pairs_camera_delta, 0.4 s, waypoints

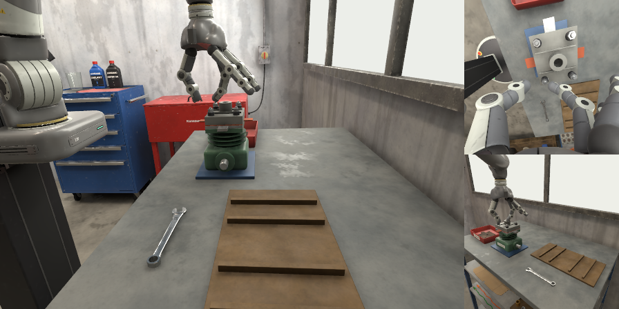R -65 -161 698, 5 94 35, 94 7 -33, 33, tips 0 -34 176, 30 124 157, 0 23 178, -30 125 157. Camera 308, -5 -94 -35

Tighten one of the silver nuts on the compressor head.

position x=+6 y=+11 z=-5 rotation rx=-0.9 ry=-12.9 rz=-4.7 grip=-12 thumb thumb_x=+0 thumb_y=+9 thumb_z=-1 index index_x=+0 index_y=-1 index_z=+1 middle middle_x=+0 middle_y=-5 middle_z=-2 ring ring_x=+0 ring_y=-1 ring_z=+1
